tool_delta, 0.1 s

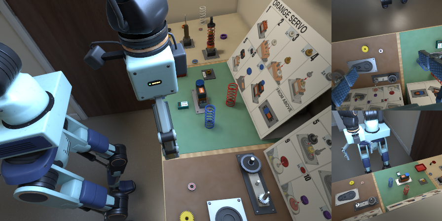R -47 322 242, 0 100 0, -17 0 99, 138. Base. Camera 589, -11 75 65, 99 14 0

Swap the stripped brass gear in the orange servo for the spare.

R494511503500500494460 B500500500
